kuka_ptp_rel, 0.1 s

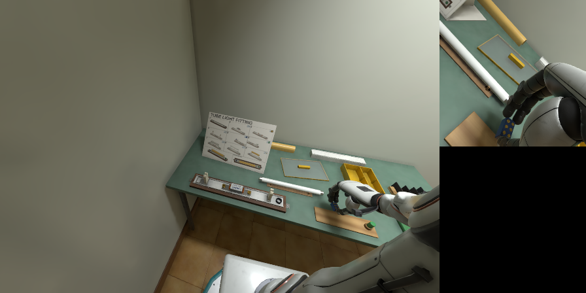R joints 50 9 127 -106 -42 81, 466 -281 90, 6 -5 -100, 99 16 5, 31, tips 22 40 176, 33 93 177, 9 92 177, -14 58 83, -30 58 75. Torso joints 478. Base. Camera 23 172 752, 73 15 -67, 20 -98 0

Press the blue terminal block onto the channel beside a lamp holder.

PTP_REL {A1 -1.40, A2 -1.06, A3 0.39, A4 -0.13, A5 -1.77, A6 -1.28}
GRIP(16.6)
SET_little({little_x -0.3, little_y 0.4, little_z -1.0})
